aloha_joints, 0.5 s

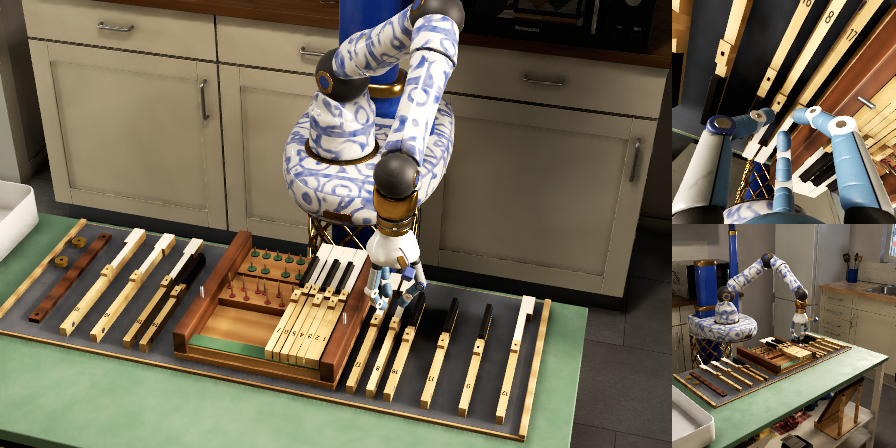R joints -60 47 -48 98 42 54 85, 495 212 92, 0 0 -100, -1 -100 0, 25, tips 0 -21 146, 17 10 146, -18 10 147. Torso joints 519. Base. Camera 1909 507 1197, -80 -23 -55, -27 96 1
[-1.044, 0.824, -0.843, 1.718, 0.739, 0.950, 1.484, 0.17, 0.000, -0.021, 0.146, 0.017, 0.010, 0.146, -0.018, 0.010, 0.147, 0.519, 0.000, 0.000, 0.000]

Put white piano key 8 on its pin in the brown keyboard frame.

[-1.011, 0.871, -0.793, 1.716, 0.780, 0.907, 1.462, 0.18, 0.000, -0.021, 0.146, 0.018, 0.010, 0.146, -0.018, 0.010, 0.146, 0.519, 0.000, 0.000, 0.000]
